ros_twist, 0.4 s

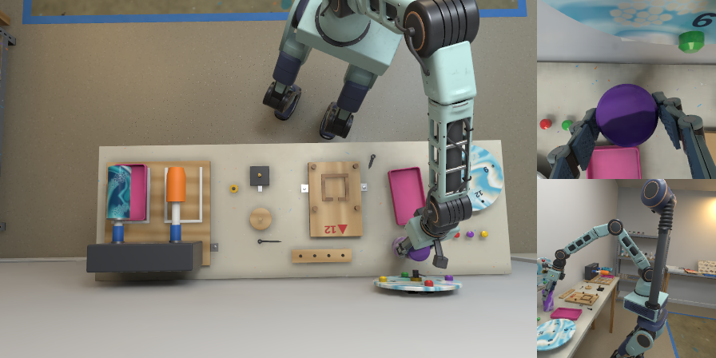R 513 413 971, 27 22 -94, 66 -75 1, 67. Camera 614 37 2048, -10 -4 -99, -40 92 0

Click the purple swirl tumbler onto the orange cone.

twist: {linear: {x: 0.000, y: 0.000, z: 0.000}, angular: {x: 0.00, y: 0.00, z: 0.00}}
gripper: {position: 0.047}
